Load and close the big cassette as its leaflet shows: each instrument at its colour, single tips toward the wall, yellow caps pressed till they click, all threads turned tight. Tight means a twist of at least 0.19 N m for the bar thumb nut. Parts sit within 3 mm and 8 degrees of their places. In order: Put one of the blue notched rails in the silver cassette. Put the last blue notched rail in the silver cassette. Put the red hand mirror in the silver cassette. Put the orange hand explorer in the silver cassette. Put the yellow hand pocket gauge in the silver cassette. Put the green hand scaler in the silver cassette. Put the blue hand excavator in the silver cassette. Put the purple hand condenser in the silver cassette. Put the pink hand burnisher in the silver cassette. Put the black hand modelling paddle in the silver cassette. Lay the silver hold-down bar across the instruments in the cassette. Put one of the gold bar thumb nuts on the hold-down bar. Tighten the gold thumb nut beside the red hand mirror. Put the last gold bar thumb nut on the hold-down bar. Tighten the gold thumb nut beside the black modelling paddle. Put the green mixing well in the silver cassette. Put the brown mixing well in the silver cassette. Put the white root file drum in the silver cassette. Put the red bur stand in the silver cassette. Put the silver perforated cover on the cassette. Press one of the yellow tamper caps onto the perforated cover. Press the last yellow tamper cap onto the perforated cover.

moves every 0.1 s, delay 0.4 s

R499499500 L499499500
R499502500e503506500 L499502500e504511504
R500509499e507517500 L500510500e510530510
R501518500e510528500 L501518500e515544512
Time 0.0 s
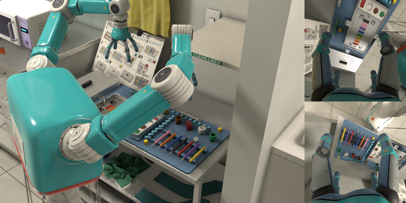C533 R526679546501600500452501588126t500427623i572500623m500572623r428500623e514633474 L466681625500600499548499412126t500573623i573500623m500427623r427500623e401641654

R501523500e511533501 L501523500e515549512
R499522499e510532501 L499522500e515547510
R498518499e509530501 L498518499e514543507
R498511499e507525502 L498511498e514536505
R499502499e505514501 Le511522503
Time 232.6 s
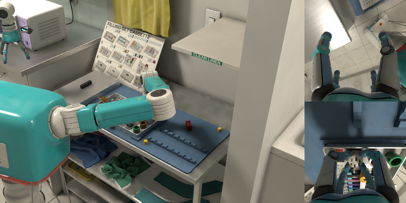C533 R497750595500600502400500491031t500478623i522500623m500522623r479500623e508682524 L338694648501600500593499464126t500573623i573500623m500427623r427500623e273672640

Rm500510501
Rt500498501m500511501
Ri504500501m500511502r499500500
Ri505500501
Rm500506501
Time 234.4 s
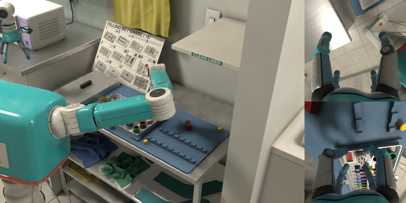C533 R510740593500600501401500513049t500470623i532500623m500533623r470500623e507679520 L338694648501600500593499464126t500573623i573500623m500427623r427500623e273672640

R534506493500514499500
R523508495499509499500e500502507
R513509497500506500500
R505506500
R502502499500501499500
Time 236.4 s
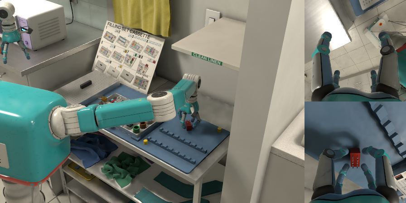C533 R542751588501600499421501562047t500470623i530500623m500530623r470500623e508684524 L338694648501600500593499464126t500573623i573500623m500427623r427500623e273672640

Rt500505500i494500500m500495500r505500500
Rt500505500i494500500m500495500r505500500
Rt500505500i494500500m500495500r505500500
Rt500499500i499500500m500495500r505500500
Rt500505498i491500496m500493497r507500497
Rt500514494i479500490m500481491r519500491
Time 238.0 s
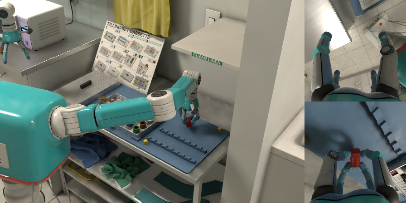C533 R540743589499600500418499558028t500479622i520500623m500521622r479500622e508682524 L338694648500600500593499464126t500573623i573500623m500427623r427500623e273672640

R451499521500472507500
R454504520499475507500
R462510516498480506500e499505522
R473516512499485504500e499506516
R485517506500490502500e500507511
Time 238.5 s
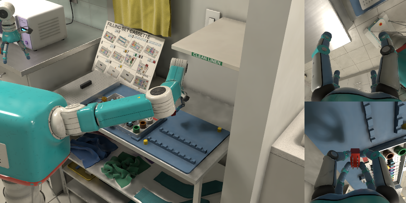C533 R517737598488599497402489515028t500479622i520500623m500521622r479500622e508681529 L338694648501600500593499464126t500573623i573500623m500427623r427500623e273672640

R494515501e500505504
R499509500500499501500
hold
hold
R499498499
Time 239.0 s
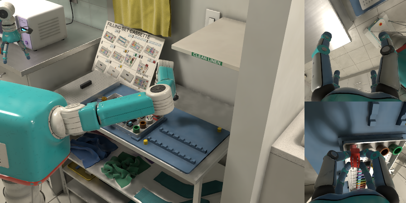C533 R504745604483598492402483491028t500479622i520500623m500521622r479500622e507684536 L338694648501600500593499464126t500573623i573500623m500427623r427500623e273672640

hold
R500500499500500499500
R500502499499500499500
R499503498499500499500
R500502499
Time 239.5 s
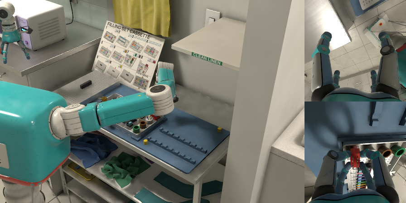C533 R504746604483598491402482491028t500479622i520500623m500521622r479500622e507685536 L338694648501600500593499464126t500573623i573500623m500427623r427500623e273673640

R501500499500500499500
R502500499501500498500
R500500499503500495500
R498501498504501490500
R496502498505501488500
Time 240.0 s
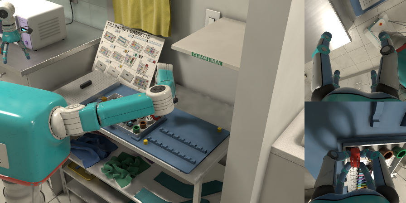C533 R505748604484598490402483491028t500479622i520500623m500521622r479500622e507685537 L338694648501600500593499464126t500573623i573500623m500427623r427500623e273673640

R496503498504500491500
R498502498503500495500
R499501499501500498500
R499500499
R499500499
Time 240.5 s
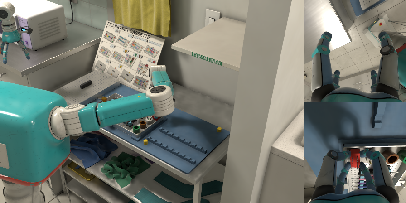C533 R504749603500600497400499491028t500479622i520500623m500521622r479500622e508684533 L338694648501600500593499464126t500573623i573500623m500427623r427500623e273673640

hold
hold
hold
Rt500520490i471499483m500473484r527499484
Rt500510496i485499494m500486494r514499494
Rt500499500i500500501m500500501r500500501
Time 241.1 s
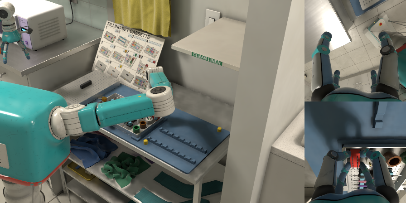C533 R504750603501600498400501491029t500479623i520500623m500521622r479500622e508684533 L338694648501600500593499464126t500573623i573500623m500427623r427500623e273673640

Rt500498500i501500500m500502500r498500500
Rt500498500i502500500m500503500r498500500
Rt500497499i503500499m500503499r497500499
hold
Ri503500500m500502500r498500500
Ri501500500
Rt500500501i502500500
Rt500499501i502500500m500502500r499500500
hold
Rr499500500
Ri501500500
hold
R500495499
R500489499
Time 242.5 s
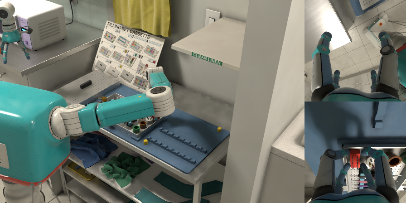C533 R504750603501600498400501491041t500473623i527500623m500527623r473500623e508684533 L338694648501600500593499464126t500573623i573500623m500427623r427500623e273673640

R500482499t500499500
R500475500
R500471500
R499472499
R499476499
R500482499
R500490499
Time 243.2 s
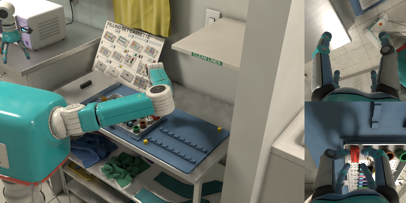C533 R504742603501600498400501491042t500472623i528500623m500527623r473500623e507681532 L338694648501600500593499464126t500573623i573500623m500427623r427500623e273673640

hold
hold
hold
B505500500
B517500500
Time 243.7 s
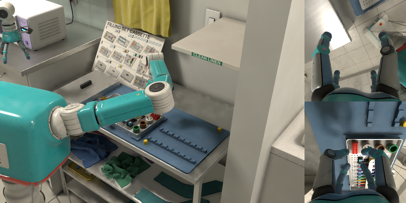C533 R504733603501600498400501491042t500472623i528500623m500527623r473500623e507679531 L338694648501600500593499464126t500573623i573500623m500427623r427500623e273673640

B528500500
B530500500
R500498500 B522500500
hold
hold
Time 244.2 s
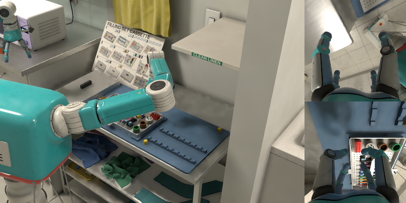C533 R506733610501600498400501491042t500472623i528500623m500527623r473500623e509679538 L340694654501600500593499464126t500573623i573500623m500427623r427500623e275673646

hold
hold
hold
hold
hold
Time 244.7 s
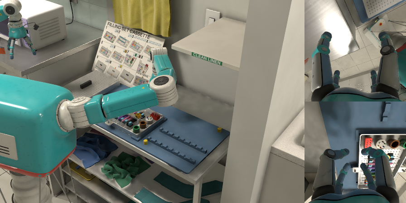C533 R508732615501600498400501491042t500472623i528500623m500527623r473500623e511679543 L342694659501600500593499464126t500573623i573500623m500427623r427500623e277673652

hold
R495495502
R488492506
R478493512
R470495516
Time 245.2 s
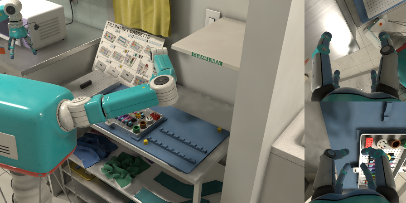C533 R508733615501600498400501491042t500472623i528500623m500527623r473500623e511679543 L343694660501600499593499464126t500573623i573500623m500427623r427500623e277673652

R461496521
R454497526
R449499529
R448499530
R448498529e480498543
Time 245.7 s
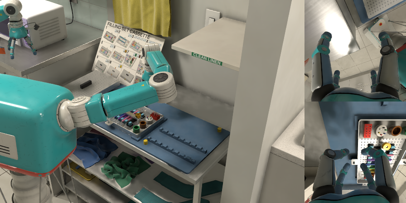C533 R495730623501600498400501491042t500472623i528500623m500527623r473500623e509679552 L343694660500600500593499464126t500573623i573500623m500427623r427500623e277673652

R448498529
R447499529
R447499530
R448498530501500500500
R448498530
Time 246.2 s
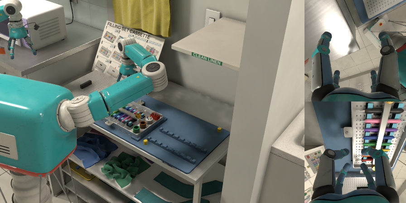C533 R466730639501600498400501491042t500472623i528500623m500527623r473500623e500679576 L342694660500600500593499464126t500573623i573500623m500427623r427500623e277673651

R448499529501500501500
R448499529
R450501528
R453504527
R463511521
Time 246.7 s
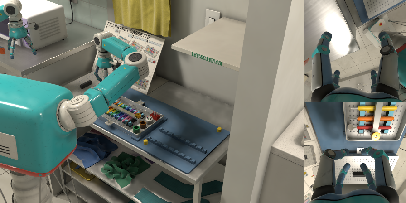C533 R437730656501600499400501491042t500472623i528500623m500527623r473500623e479680597 L342694660500600500593499464126t500573623i573500623m500427623r427500623e277673651

R474516515502500500500
R486517508
R494513502
R498507500
hold
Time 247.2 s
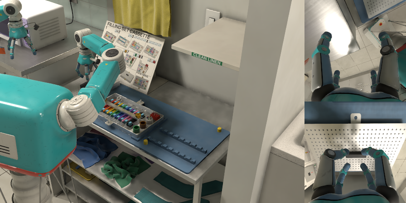C533 R415735669501600500400501491042t500472623i528500623m500527623r473500623e456684609 L342694660500600500593499464126t500573623i573500623m500427623r427500623e277673651

hold
hold
R500503499500499500500
R499509499
R499511499
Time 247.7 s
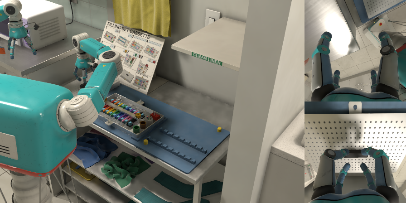C533 R413740670501600500400501491042t500472623i528500623m500527623r473500623e455686610 L342694660501600500593499464126t500573623i573500623m500427623r427500623e277673651

R499510500
R500507500500500500500
R500505499
hold
hold
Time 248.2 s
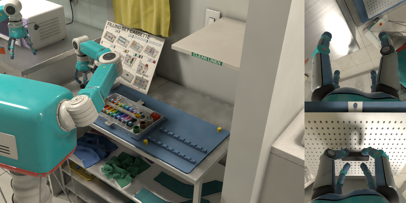C533 R413744670501600500401501490042t500472623i528500623m500527623r473500623e455688610 L342694660501600500593499464126t500573623i573500623m500427623r427500623e277673651

hold
Rt500504500i495500500m500496500r504500500
hold
Rt500504500i495500500
Rt500504500i495500500m500496500r504500500
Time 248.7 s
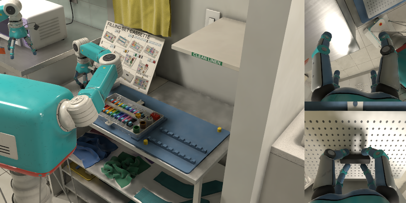C533 R413746669501600500401501490042t500472623i528500623m500527623r473500623e455689610 L342694660501600500593499464126t500573623i573500623m500427623r427500623e277673651

Rt500504500i495500500m500496500
Rt500504501i495500500r504500501
Rt500504501i495500500m500496501r504500501
Rt500505500i494500500m500496500r505500500
Rt500506499i499500499m500500501r500500499
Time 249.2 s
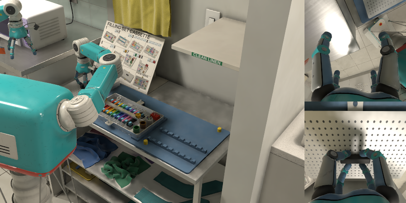C533 R413746669501600500401501490030t500479623i521500623m500522623r478500623e455689610 L342694660501600500593499464126t500573623i573500623m500427623r427500623e277673651

Rt500508496i489500495m500490495r511500495
Rt500519489i473500482m500473483r528500483
Rt500528479i462500468m500461468r540500468
R500495499t500529478i461500465m500460466r541500465
R500489499r540500465
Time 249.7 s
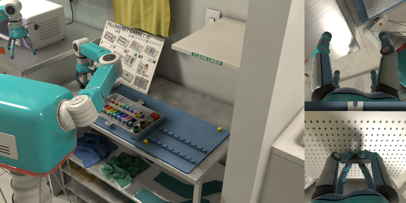C533 R413746669501600500401501490023t500483624i517500623m500520623r480500623e455689610 L342694660501600500593499464126t500573623i573500623m500427623r427500623e277673651

R501480499500498500500
R502472496500494500500t500527479
R508467489500488500500
R517469480500483500500
R526476472500480500500
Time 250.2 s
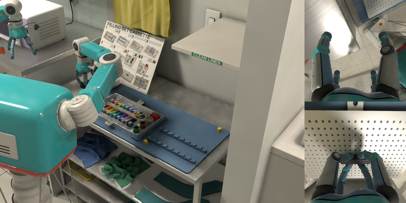C533 R414743669501600500401501489019t500486622i515500622m500518622r482500623e455688610 L342694660501600499593499464126t500573623i573500623m500427623r427500623e277673651

R531486466500476500500
R533493463500473500500
R533496462500471500500
R533497462500470500500
R534497463499470500500
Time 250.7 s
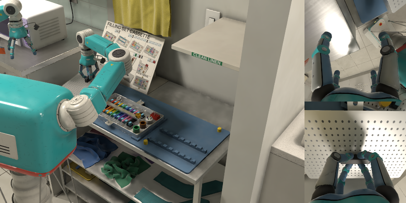C533 R424731658501600500410501457019t500486622i515500622m500518622r482500623e471681603 L342694660501600499593499464126t500573623i573500623m500427623r427500623e277673651

R534497463499470500500
R533497463500470500500
R533498463500471500500
R533497463500472500500e526498458
R532497464500474500500e523497456
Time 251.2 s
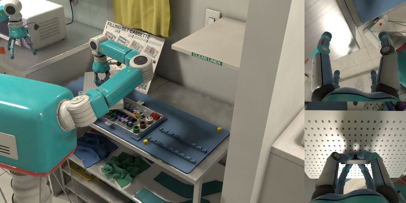C533 R443730638501600500447500415019t500486622i515500622m500518622r482500623e493681586 L342694660501600499593499464126t500573623i573500623m500427623r427500623e277673651

R530498466500478500500t500526480i461501465m500461465r540501465e519498457
R527500470499482500500i461501465r540501465e514498462
R522501476499487500500i461501465r540501465
R514503483500492500500i461501465r540501465
R507506491500495500500t500526481i461501465r540501465
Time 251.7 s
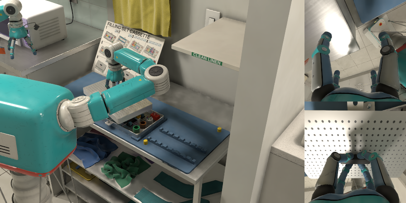C533 R461730619501600501495501400019t500486622i515500622m500518622r482500623e507681562 L342694660501600499593499464126t500573623i573500623m500427623r427500623e277673651

R503505497i461501465r540501466
R500501499i461502465r540502465
Ri461502465r540502465
Ri461502465r540502465
Ri461502465r540502465
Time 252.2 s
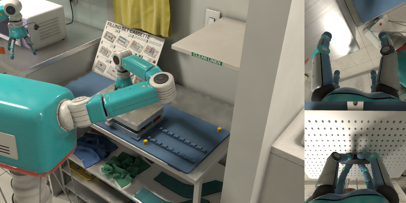C533 R469734611500600500510500400019t500486622i515500622m500518622r482500623e510682552 L342694660500600499593499464126t500573623i573500623m500427623r427500623e277672651

R499497499499500500500i461502465r540502465
R499497500498500500500i461502465r540502465
R499498501498500500500i461502465r540502465
R500501500i461502465r540502465
R500503499i461502465r540502464
R500503499i461502465r540502464
